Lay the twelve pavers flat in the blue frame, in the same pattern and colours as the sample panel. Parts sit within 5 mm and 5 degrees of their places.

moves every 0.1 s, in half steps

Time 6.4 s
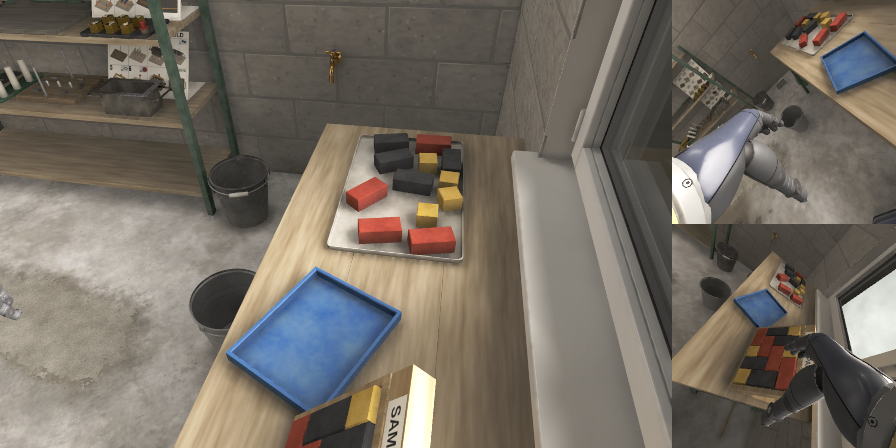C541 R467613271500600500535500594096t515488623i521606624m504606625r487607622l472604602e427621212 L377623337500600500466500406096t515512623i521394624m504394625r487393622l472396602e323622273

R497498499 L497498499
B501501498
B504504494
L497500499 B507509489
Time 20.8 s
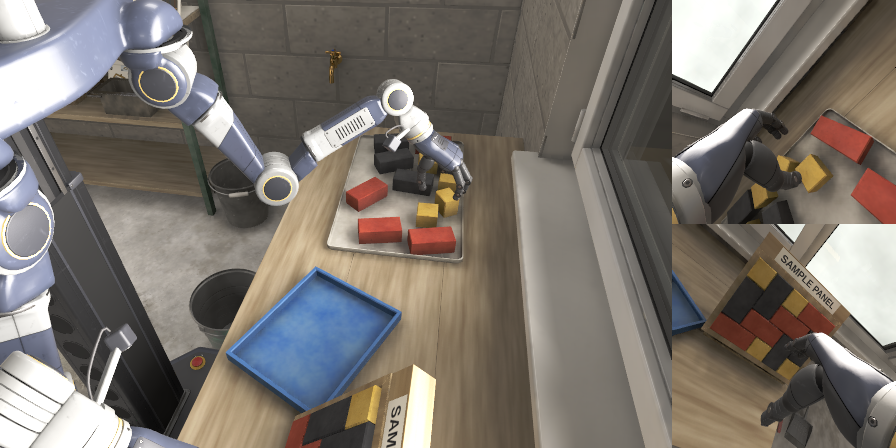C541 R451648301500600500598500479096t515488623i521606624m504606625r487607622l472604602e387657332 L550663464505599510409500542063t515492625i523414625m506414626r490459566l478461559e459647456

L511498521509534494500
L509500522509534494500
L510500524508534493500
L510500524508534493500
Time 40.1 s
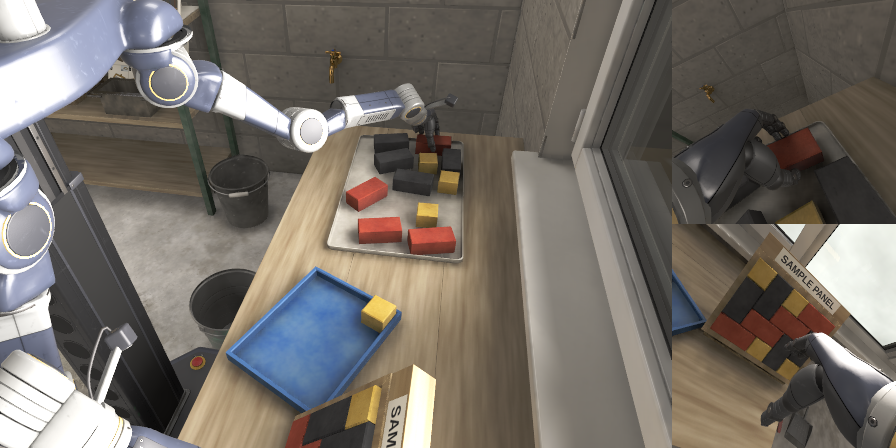C541 R451648301500600500598500479096t515488623i521606624m504606625r487607622l472604602e387657332 L560682547531595504481510402049t515486625i524421626m506421625r490459566l479461559e473629476

L498504501i500512500m500512500
L497500499t500494499i499503499m500502499r500500499
Lt502476495i498509498m500508497r500500497l500500498
Lt503460487i498517495m500516493l501500497
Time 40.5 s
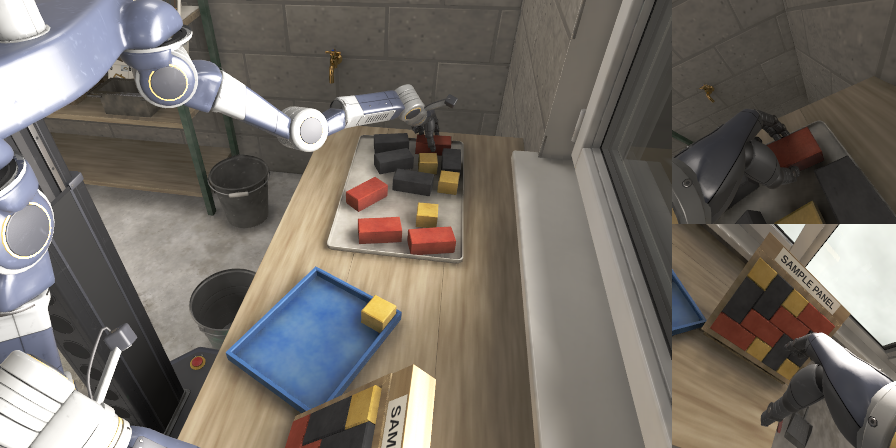C541 R451648301500600500598500479096t515488623i521606624m504606625r487607622l472604602e387657332 L560683547531595504481510402044t515483624i523423625m506424625r490460565l479461559e473629476

L497500499t504458485i498521495m499519493r500500497
Lt504457484i498524494m499523492r500500497l501499497
L497496499i498525494r500500497
L497480499r500500497l500500498
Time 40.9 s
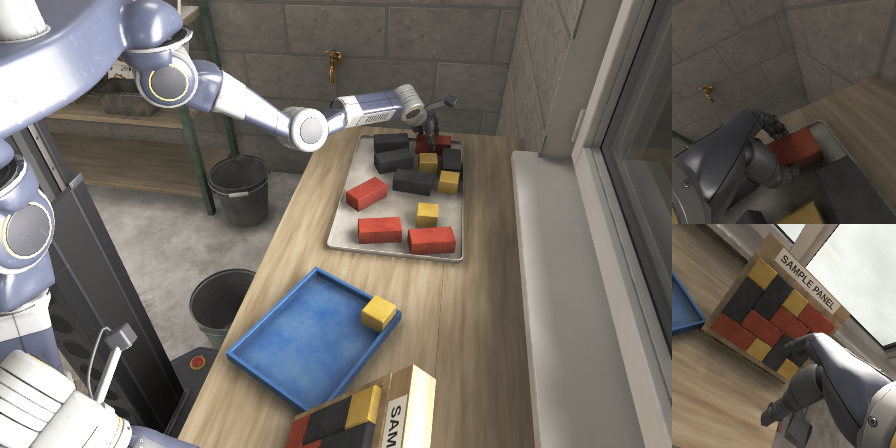C541 R451648301500600500598500479096t515488623i521606624m504606625r487607622l472604602e387657332 L560683547530595504481510402043t515482624i524424625m506424625r490460561l479460556e473629476

L499456496499502498500r500500497l500500498
L494428491501506497500
L483416479502510499500i498523494r500499497l500499498
L469432454500520500500
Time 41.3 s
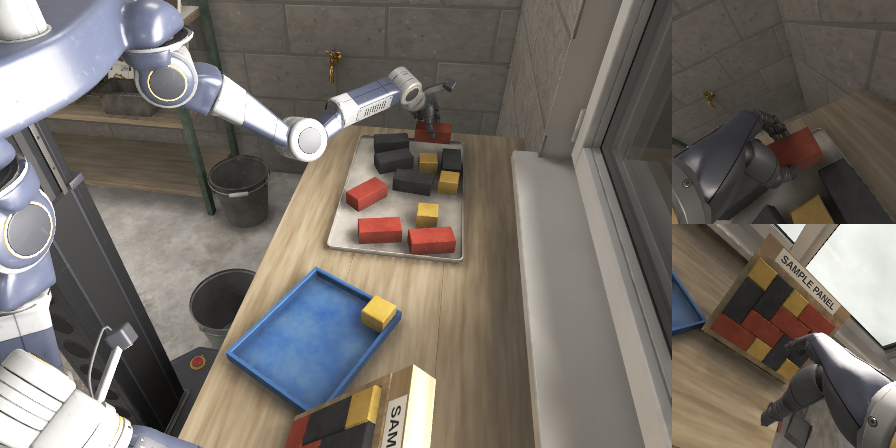C541 R451648301500600500598500479096t515488623i521606624m504606625r487607622l472604602e387657332 L558669543531595502475510404043t515482625i524424625m506425625r490459558l479460553e472632471

L458454433500530500500
L447472418500538500500m500521493r499499499l500499498
L441482407500542500500
L436490401500544500500
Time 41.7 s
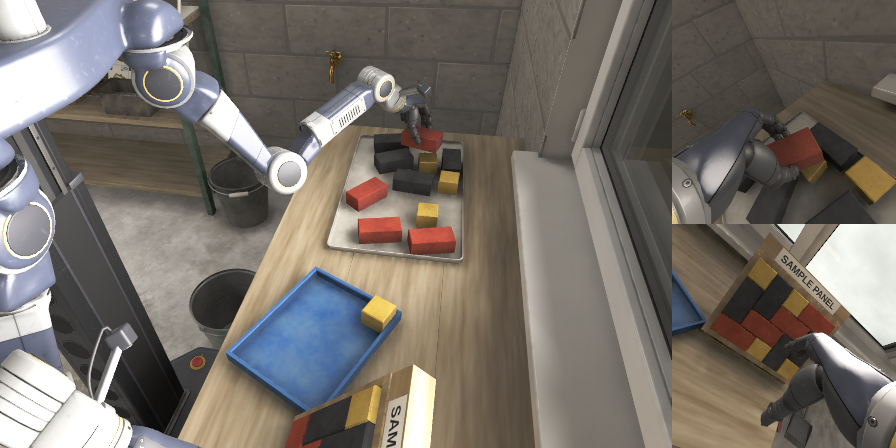C541 R451648301500600500598500479096t515488623i521606624m504606625r487607622l472604602e387657332 L546664524530595493448510415043t515482625i524424625m507424625r490458557l478459551e461645461

L435494397500546500500t504458485r500499499
L435496397500546500500
L435496397497544499500t504459485i497522495r500499499
L435496397497544499500
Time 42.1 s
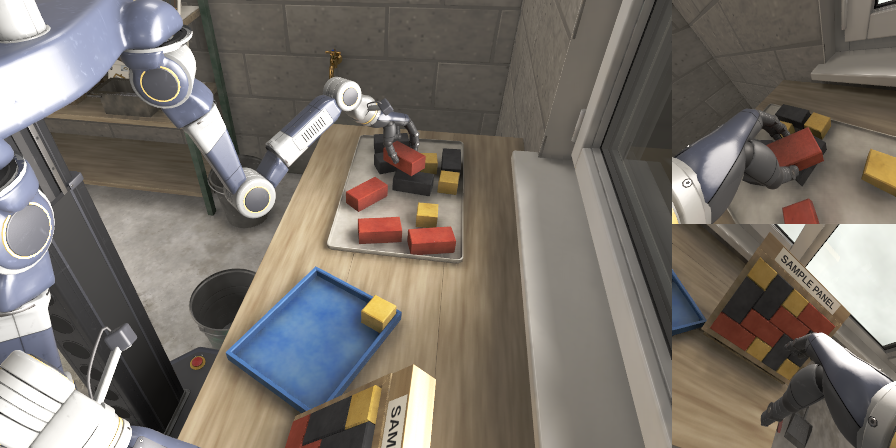C541 R451648301500600500598500479096t515488623i521606624m504606625r487607622l472604602e387657332 L532664501526595484423511437043t514482625i524425625m507424625r490457556l478458551e444655455

L435498399498544501500t505460486i497521495m499520493
L436498396498544501500
L436498396498544501500
L436498396498544501500t505461487
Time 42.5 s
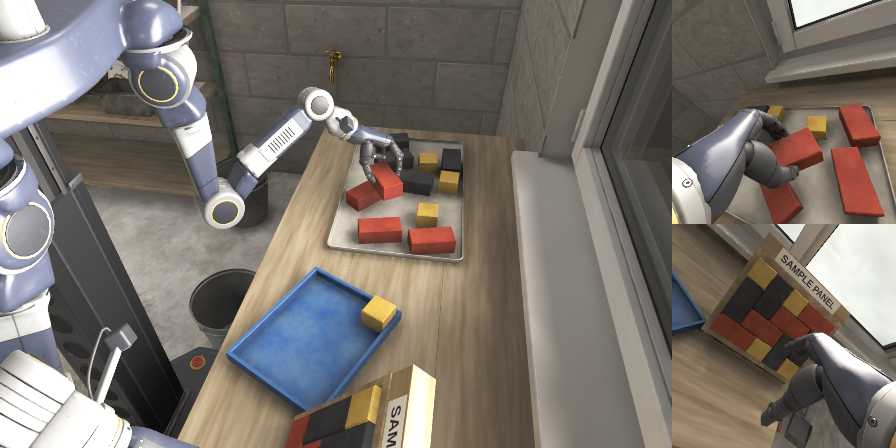C541 R451648301500600500598500479096t515488623i521606624m504606625r487607622l472604602e387657332 L518664478519595476406510466043t515482625i523424626m507424625r490457556l478458551e427659452

L435498399498544501500
L436498396498546501500
L437498398498544501500
L436498396498544501500
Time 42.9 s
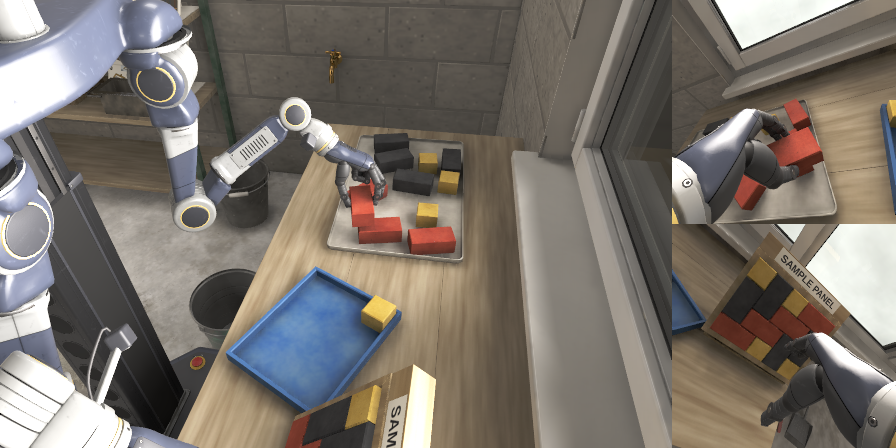C541 R451648301500600500598500479096t515488623i521606624m504606625r487607622l472604602e387657332 L505664457511595472401510495043t515482625i523424626m507425625r490457556l478458551e412659451

L436498396498544501500
L436498396498544501500
L435498399498544501500
L439498402498542501500
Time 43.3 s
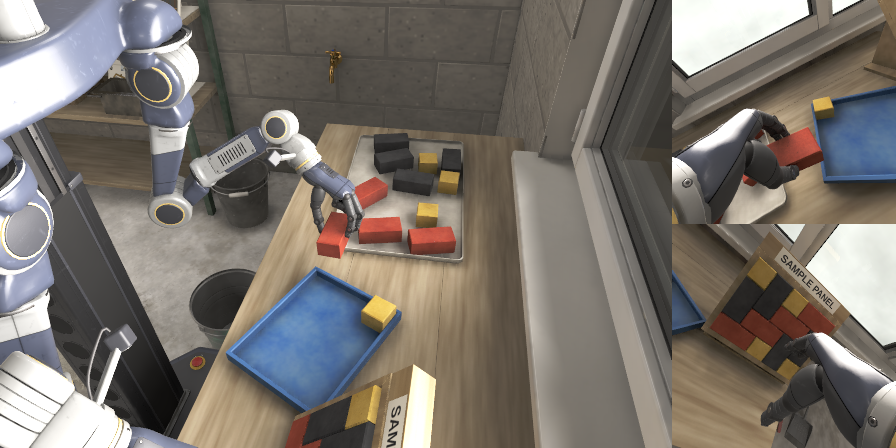C541 R451648301500600500598500479096t515488623i521606624m504606625r487607622l472604602e387657332 L489664431499595469406510533043t515482625i523424626m507425625r490457556l478458551e401658453

L442500405500540500500
L449504417500536500500
L459508435498530501500
L472514457498520501500
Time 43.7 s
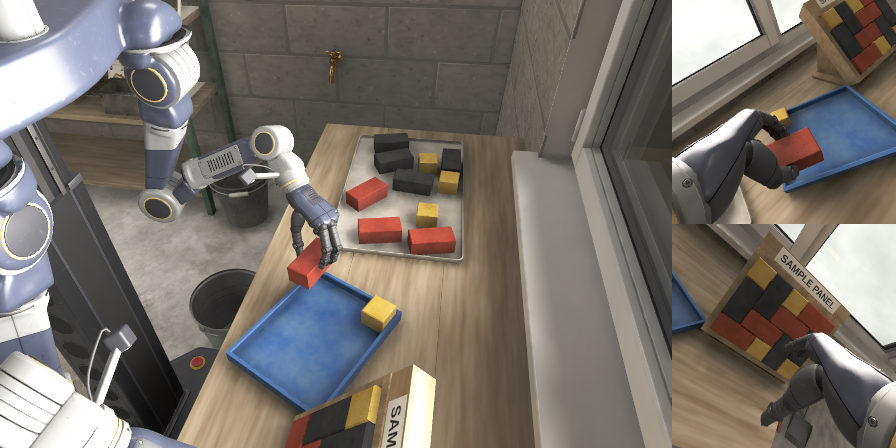C541 R451648301500600500598500479096t515488623i521606624m504606625r487607622l472604602e387657332 L479666414492595471417510556043t515482625i523424626m507425625r490457556l478458551e397657457

L484518476498512501500
L491514489500508500500
hold
hold
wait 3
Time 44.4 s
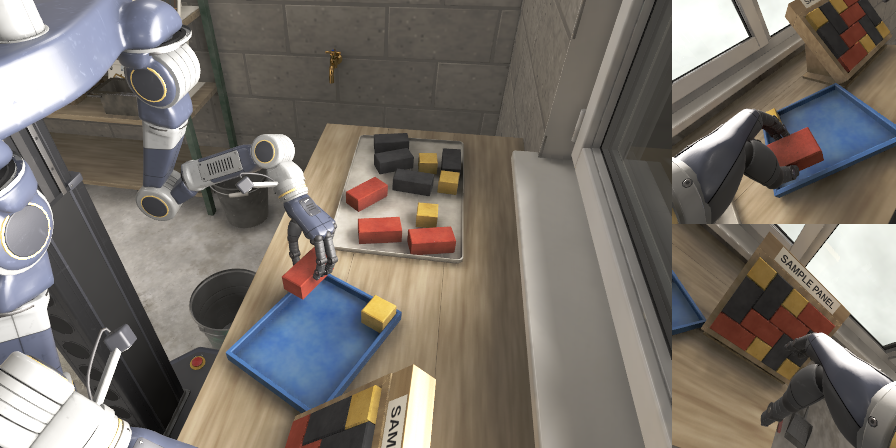C541 R451648301500600500598500479096t515488623i521606624m504606625r487607622l472604602e387657332 L477669412490595471420510559043t515483625i523424626m507425625r490457556l478458551e395656458

L500496504
hold
hold
L498500501
